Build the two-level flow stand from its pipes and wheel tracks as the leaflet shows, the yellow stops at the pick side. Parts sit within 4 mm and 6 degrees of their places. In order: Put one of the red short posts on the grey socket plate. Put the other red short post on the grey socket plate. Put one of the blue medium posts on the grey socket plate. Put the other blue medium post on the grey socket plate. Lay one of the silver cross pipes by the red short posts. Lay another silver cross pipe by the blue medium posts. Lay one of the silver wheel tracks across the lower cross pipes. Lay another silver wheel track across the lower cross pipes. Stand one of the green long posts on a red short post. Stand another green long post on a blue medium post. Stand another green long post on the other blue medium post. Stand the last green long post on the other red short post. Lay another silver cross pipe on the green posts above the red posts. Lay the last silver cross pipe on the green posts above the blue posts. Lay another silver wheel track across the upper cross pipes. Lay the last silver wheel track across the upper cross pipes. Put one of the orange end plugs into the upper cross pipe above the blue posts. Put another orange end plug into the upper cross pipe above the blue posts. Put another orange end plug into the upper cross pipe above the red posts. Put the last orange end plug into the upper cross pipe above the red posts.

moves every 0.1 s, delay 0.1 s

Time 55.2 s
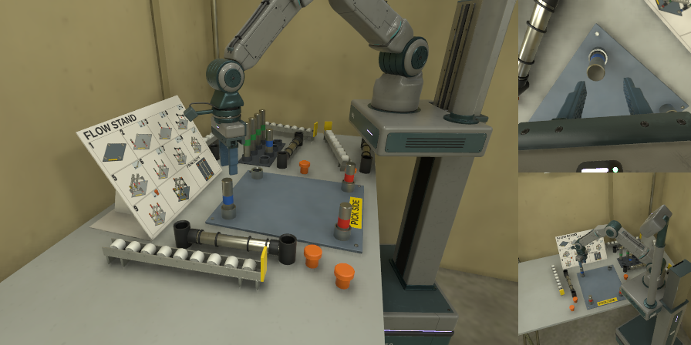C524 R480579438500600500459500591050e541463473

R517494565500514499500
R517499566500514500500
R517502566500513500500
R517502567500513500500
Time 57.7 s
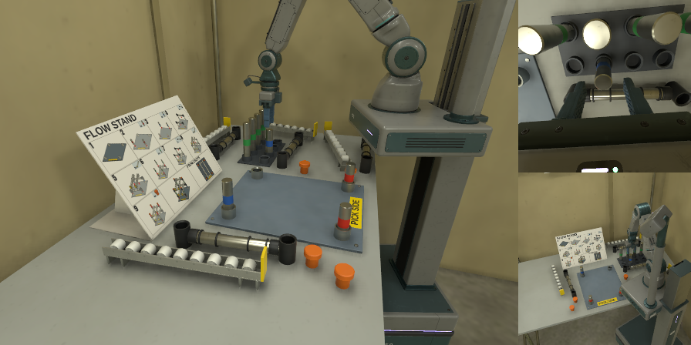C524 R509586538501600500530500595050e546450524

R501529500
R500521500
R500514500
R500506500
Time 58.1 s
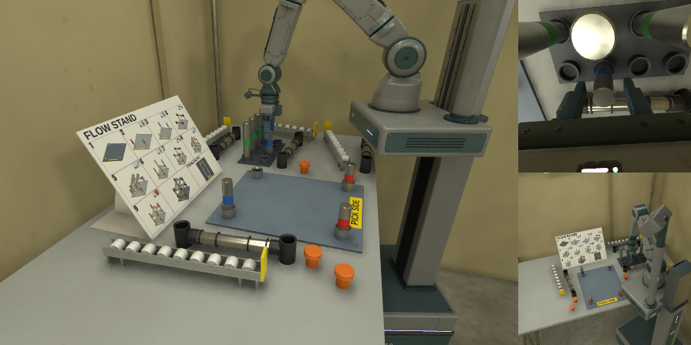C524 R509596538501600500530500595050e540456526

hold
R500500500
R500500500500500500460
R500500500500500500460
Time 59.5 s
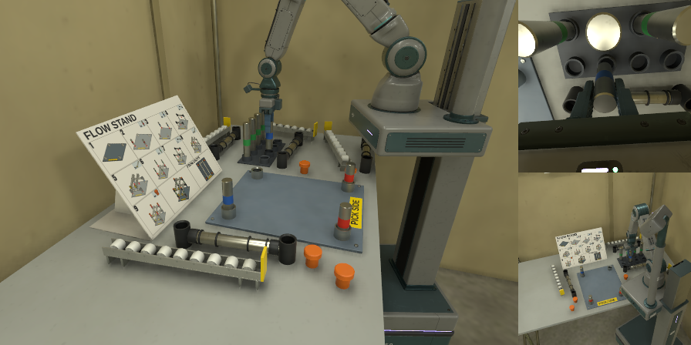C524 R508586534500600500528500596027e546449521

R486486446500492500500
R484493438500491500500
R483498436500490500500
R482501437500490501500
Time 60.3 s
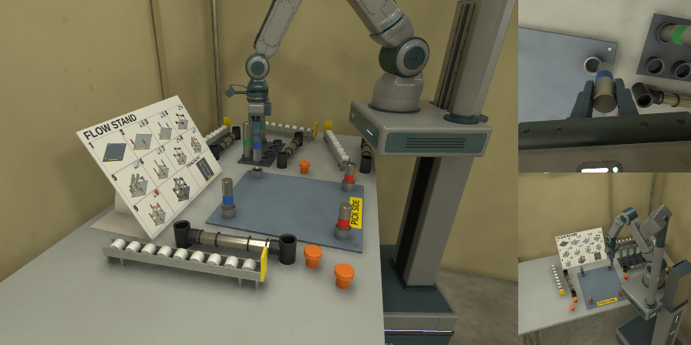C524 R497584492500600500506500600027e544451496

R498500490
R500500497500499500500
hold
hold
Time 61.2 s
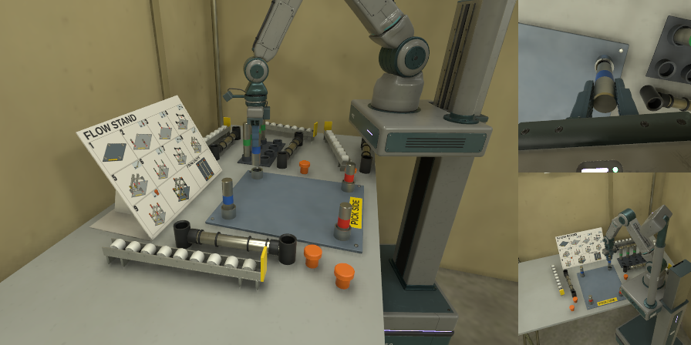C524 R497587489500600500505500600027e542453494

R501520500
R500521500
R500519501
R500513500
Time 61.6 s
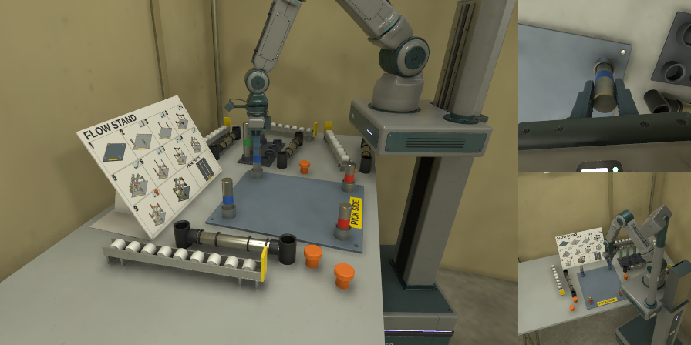C524 R497595489500600500505500600027e537459494

R500506500
hold
hold
R500504500500500500523
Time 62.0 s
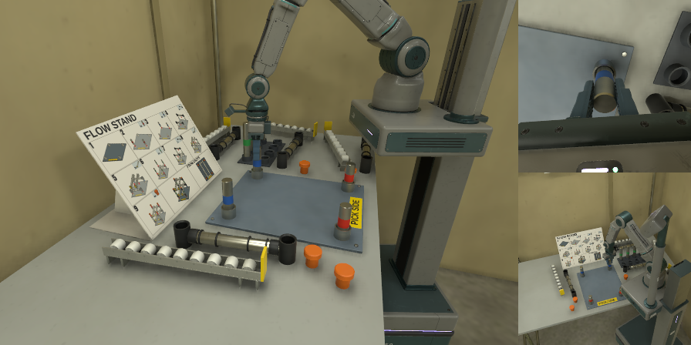C524 R497597489500600500505500600027e537459493

hold
hold
hold
R500495501
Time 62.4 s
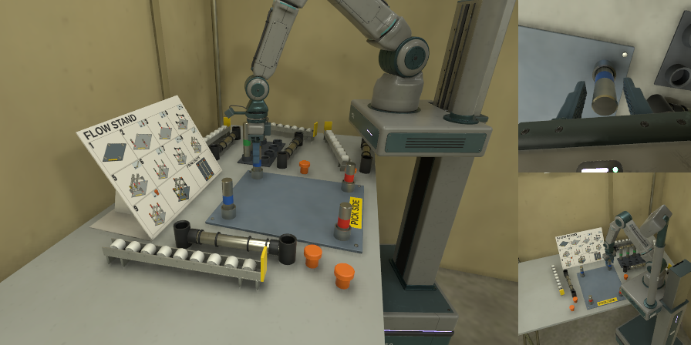C524 R497598489500600500505500600050e536460493

R500489500
R500478500
R501467500
R503462504500497500500
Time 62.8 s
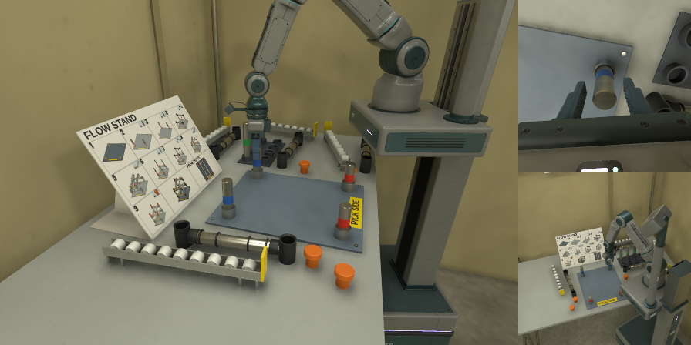C524 R497592489500600500505500600050e541455494

R508467511500492499500
R514477523500485499504
R521488537500478500500
R527499547500471500500
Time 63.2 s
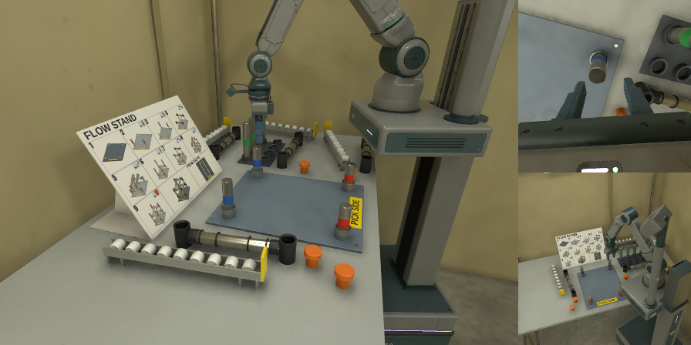C524 R501580495500600500491500600054e548446502

R532508554500465500500
R534513558501462500500
R535516559501462500500
R534517557501463499500
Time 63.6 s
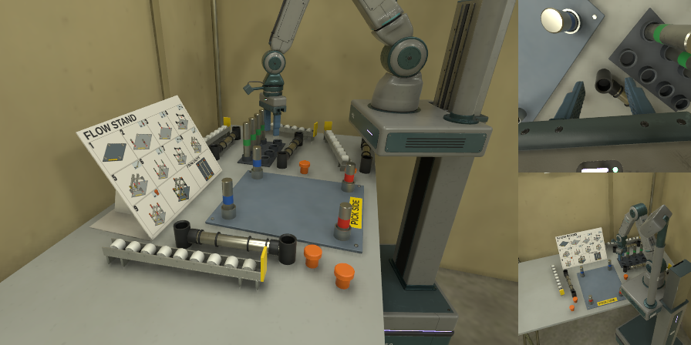C524 R514583517500600500446500584054e551445520

R533517554500465499500
R529515549500469500500
R525513541500474500500
R517509529501480500500
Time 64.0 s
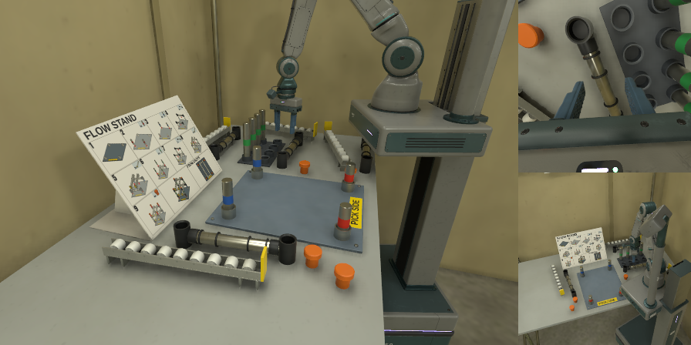C524 R527590537500600499414500551054e554448537

R511506518501487500500
R506503510501493500500
hold
hold
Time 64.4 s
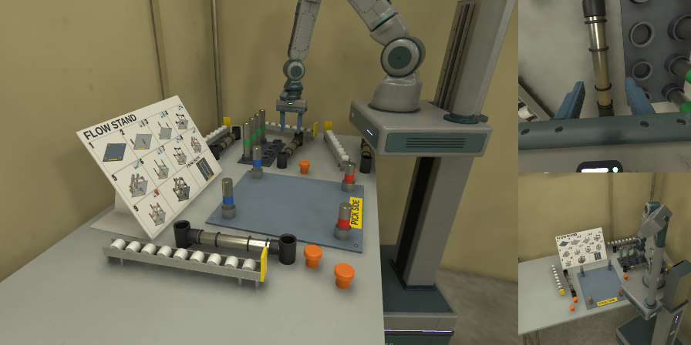C524 R531592544500600500406500535054e555449541

R500500500
hold
hold
R501505499
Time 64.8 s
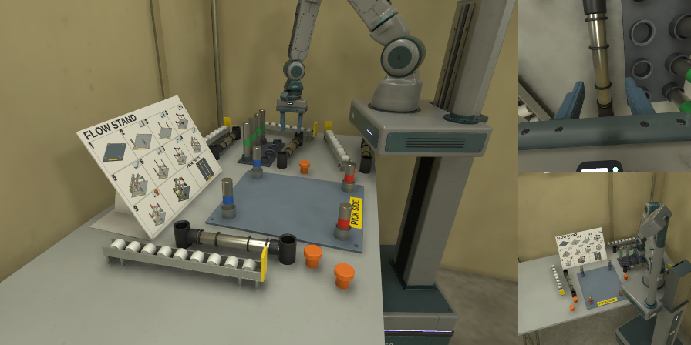C524 R531592544500600500407500536054e555449541

R502513498
R502526496499501499500
R501536496
R501540497
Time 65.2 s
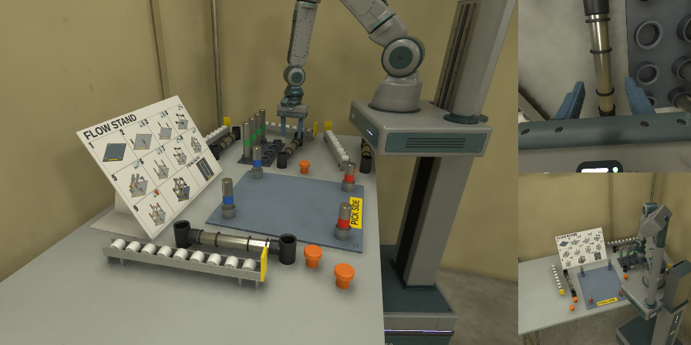C524 R532601543501600499407501536054e547456541

R500537499
R501527500
R500517501
R500508500
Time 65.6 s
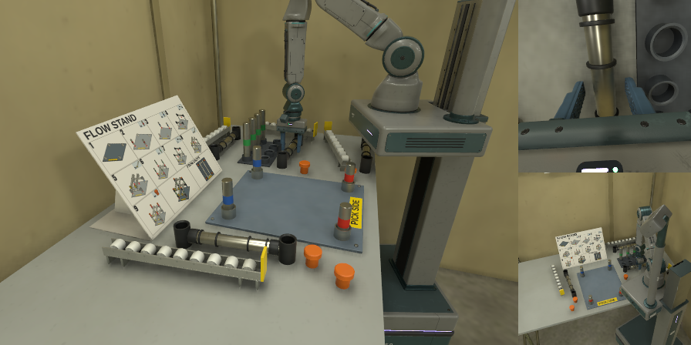C524 R532613543501600499407501537054e538466539

hold
hold
R500499500500500500460
R500500500500500500460
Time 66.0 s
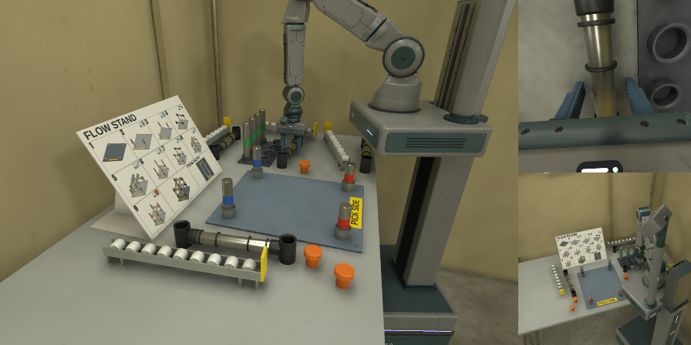C524 R532614543501600500407501537050e537467539

R500500500500500500460
R500500500500500500473
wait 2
R500493500
R500485498
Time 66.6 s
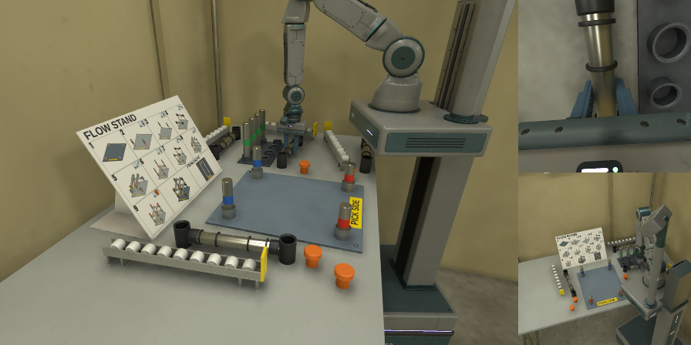C524 R532613543501600500407501537027e537466539

R498475487
R497470472500499500500
R495470452
R495474438
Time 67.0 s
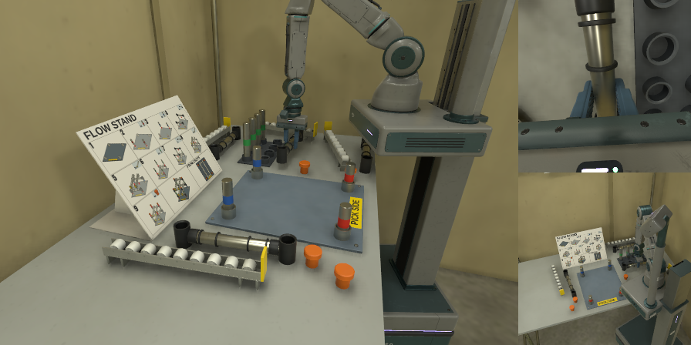C524 R531604536501600500407501536027e542456531

R498477430500499500500
R502478429500498500500
R507478430
R512478431499498501500
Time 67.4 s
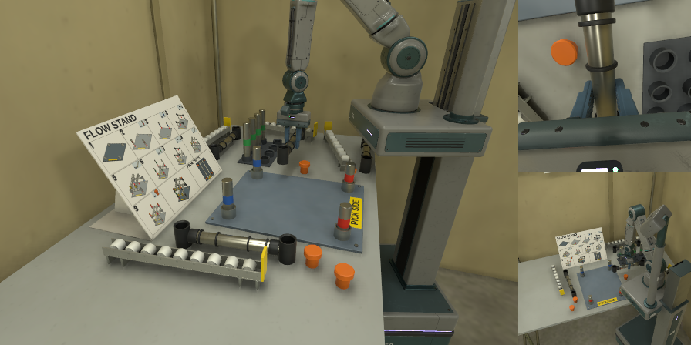C524 R530595508501600500406501535027e546448507

R517477431
R522477432499498500500
R525478434
R527479436
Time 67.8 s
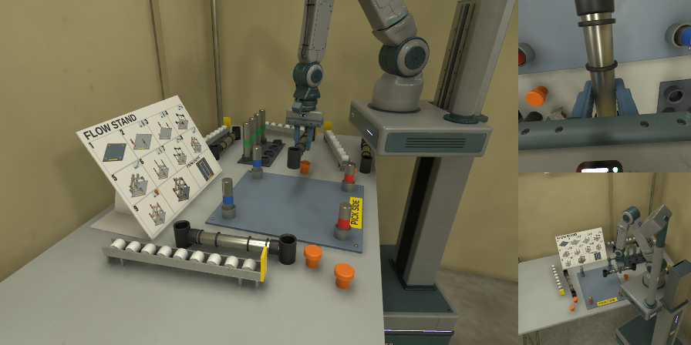C524 R537586481500600500406500533027e558441489

R527480441500498500500
R526482449
R520487464
R513492478
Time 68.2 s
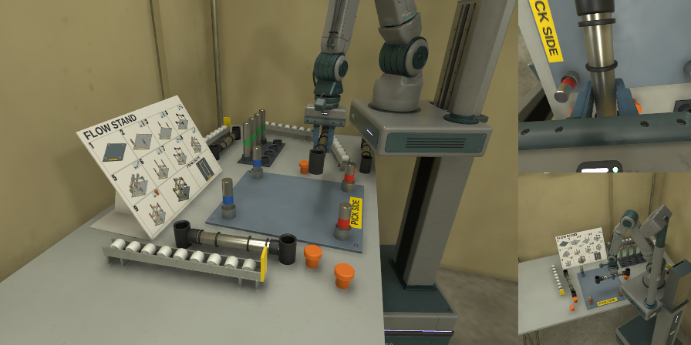C524 R548579459500600501405500531027e570437478

R506496490
R501498496499500500500
hold
hold
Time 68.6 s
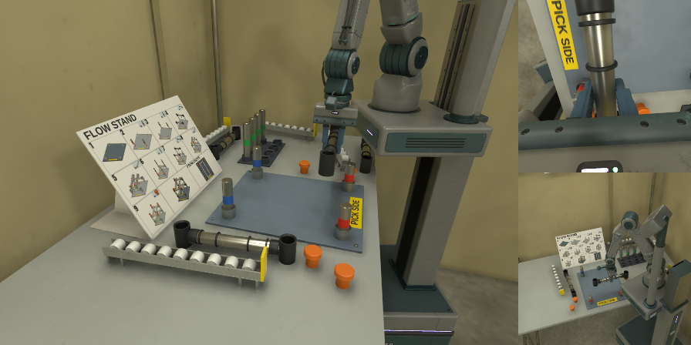C524 R550577455500600500405500531027e571436478

hold
R504500494
R508502486
R515507471
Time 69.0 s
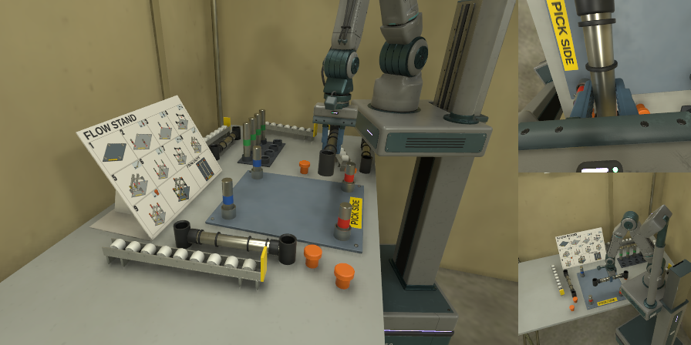C524 R551578453500600500405500531027e572437476

R520511461
R520516461
R516520469500499499500
R509521484
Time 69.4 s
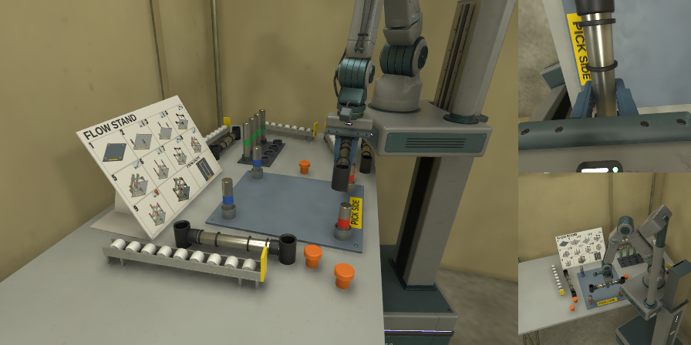C524 R558583439500600500405500531027e573442462

R503520494
R500519500
R500519500
R500517500
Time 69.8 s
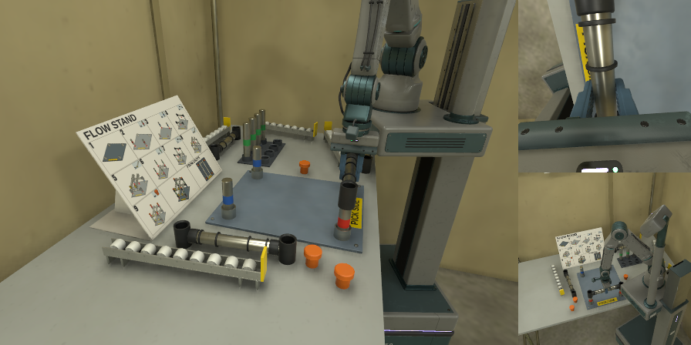C524 R559592437501600500405501531027e570449455

R500512501
R500506501
hold
hold
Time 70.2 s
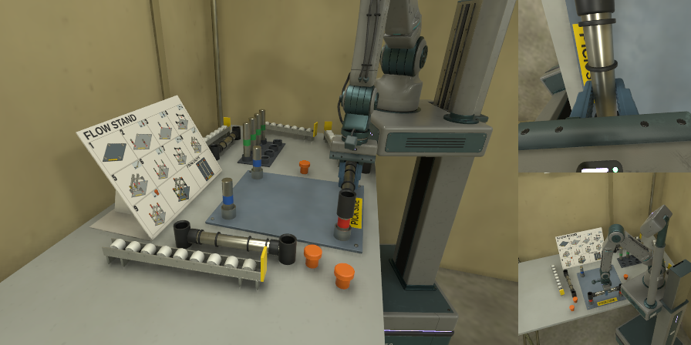C524 R559596436501600500405501531027e569451453

R500503501500500500500
hold
R500504501500500500527
hold
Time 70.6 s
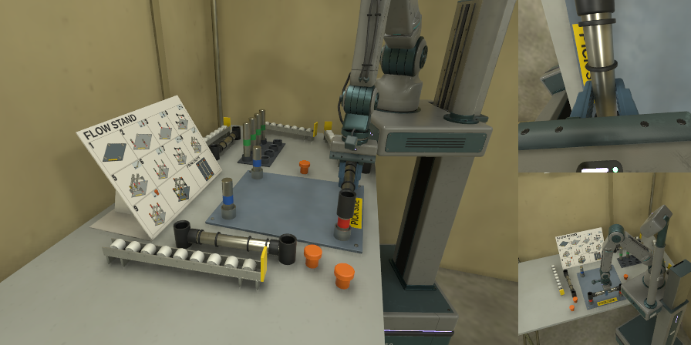C524 R559596436500600500405500531030e569451453

hold
hold
R500495500
R500489500
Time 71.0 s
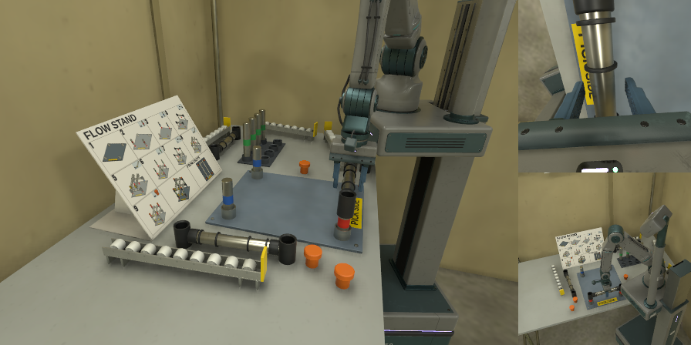C524 R559597437501600500405501531054e569451453

R500477500
R500463501
R494454509e518467538
R484451521
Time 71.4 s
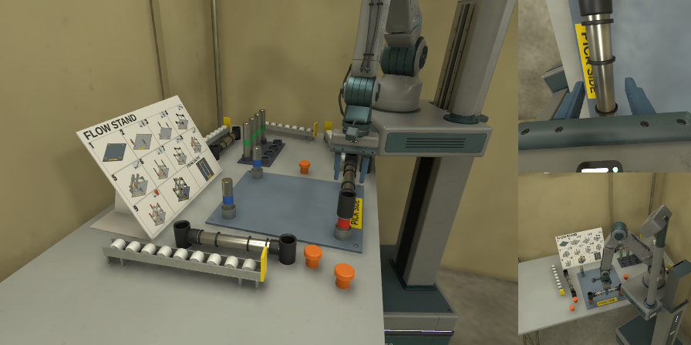C524 R559586437500600500405500531054e574442463

R473458536
R464470547
R459483555
R457491557
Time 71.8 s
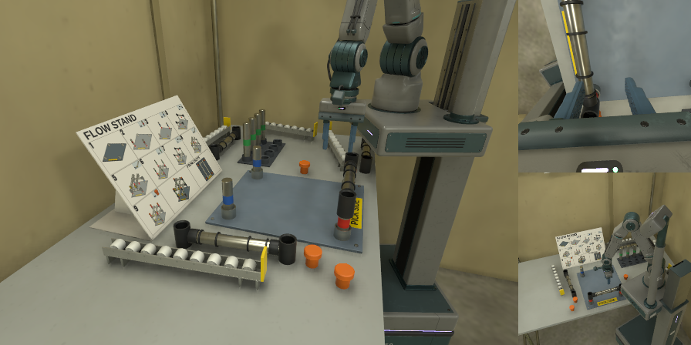C524 R548571452501600500405501531054e575433483

R457496559
R456499559
R456502559501499501500
R456503558
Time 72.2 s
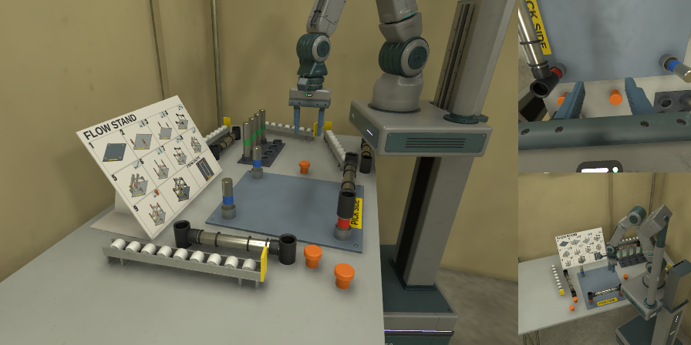C524 R530569475501600499405501531054e567434496

R457503558
R457502558
R456502558
R456502558
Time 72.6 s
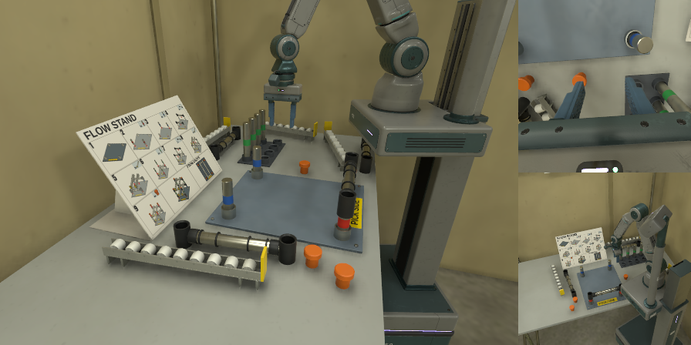C524 R513570498500600500405501530054e559438509

R457502558501500500500
R457502558
R457503558e479521527
R457503558e479523527
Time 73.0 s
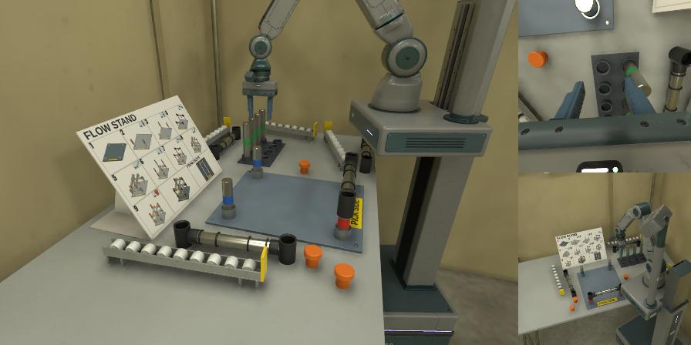C524 R496571521501600500404501530054e550446521

R457505558
R457507558
R457513557500499501500
R458519555
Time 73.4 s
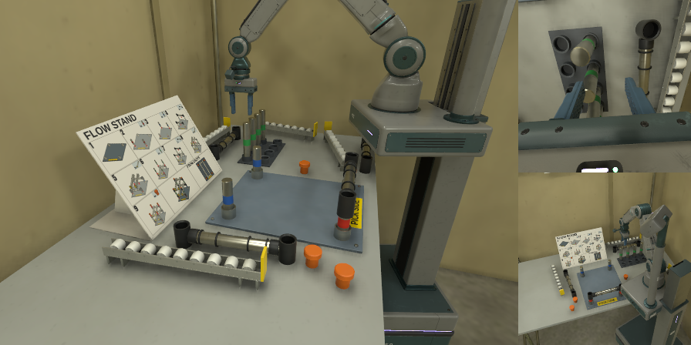C524 R479574545501600500404501530054e541458533

R464528548
R472537537
R482537523
R490529511
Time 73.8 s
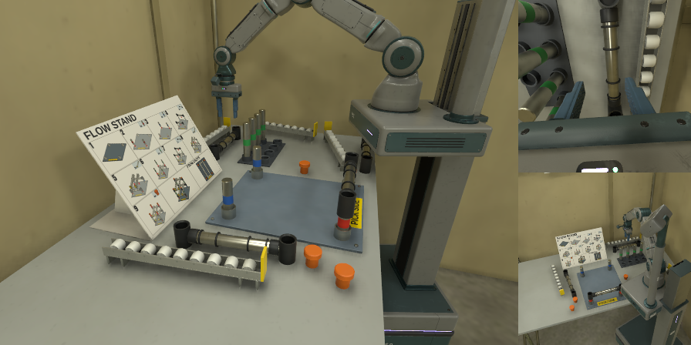C524 R466586563501600499404501529054e533476543

R496517503501500501500
hold
hold
R500500499
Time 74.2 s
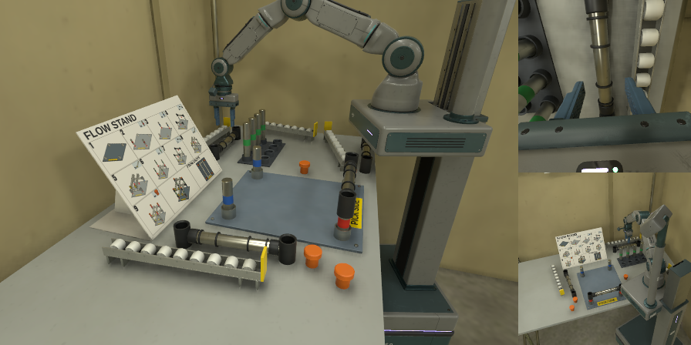C524 R464592564500600500404500529054e531480543

hold
hold
hold
R501506499
R501514498500500499500
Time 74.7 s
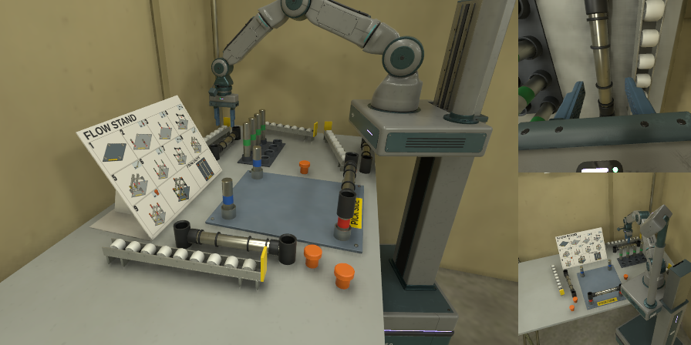C524 R464592564500600500404500529054e531480543

R501527497
R500536497
R501541498
R500538499
